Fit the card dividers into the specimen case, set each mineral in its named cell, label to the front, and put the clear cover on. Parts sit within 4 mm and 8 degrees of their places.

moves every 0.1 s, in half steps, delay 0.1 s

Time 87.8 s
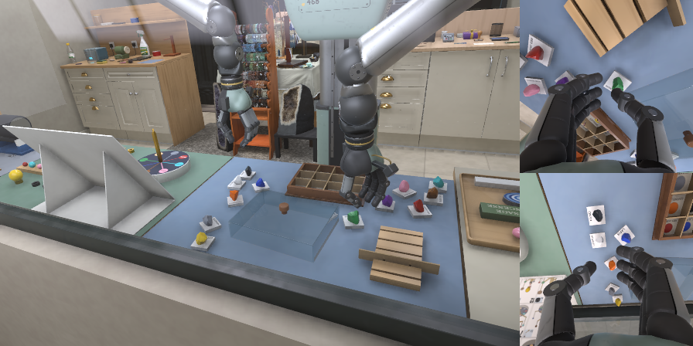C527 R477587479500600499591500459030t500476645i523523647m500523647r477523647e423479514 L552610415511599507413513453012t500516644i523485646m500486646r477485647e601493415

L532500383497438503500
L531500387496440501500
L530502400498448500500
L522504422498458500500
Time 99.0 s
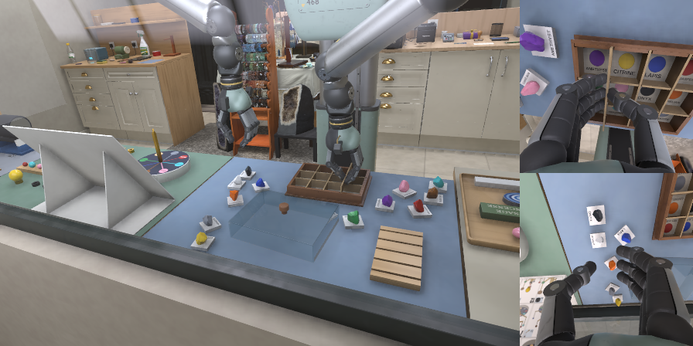C527 R477587479500600499591500459030t500476645i523523647m500523647r477523647e423479514 L550616460510599495409512540000t500509644i523494646m500494646r477494646e582500420

hold
L502502502
L502508502
L502514502
L502518502498500500500
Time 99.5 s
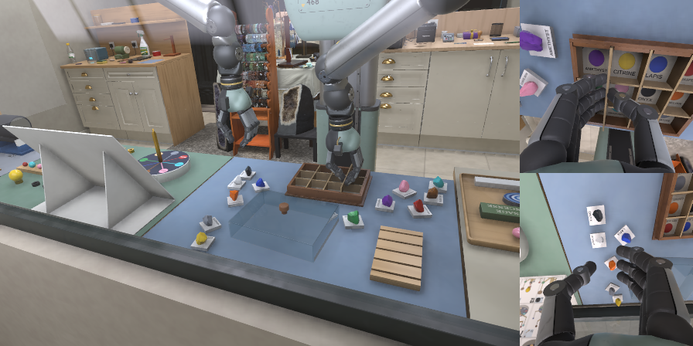C527 R477587479500600499591500459030t500476645i523523647m500523647r477523647e423479514 L550617461510599495409512540000t500509644i523494646m500494646r477494647e582501421

L502516502
L500512502
hold
hold
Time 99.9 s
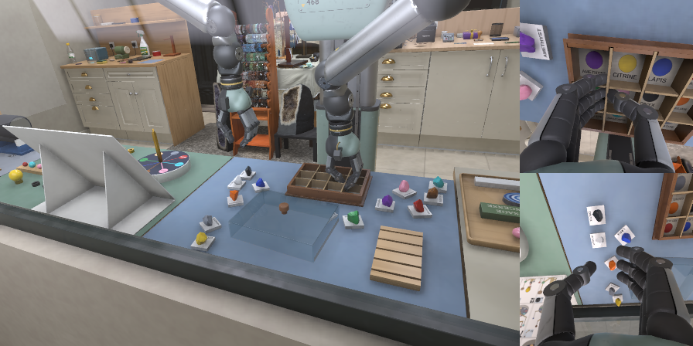C527 R477587479500600499591500459030t500476645i523523647m500523647r477523647e423479514 L550621461510599494409512540000t500509644i523494646m500494646r477494646e581504421

hold
R503502503500488500500t500498500i500502500m500502500r500502500 Lt500491496i500506497m500507497r500506497
R504508507500474500500 Lt500497499i500502499m500502499r500502499
R503514514502456500500t500498500 Lt500501500i500499500m500499500r500499500
R504520518502436500500
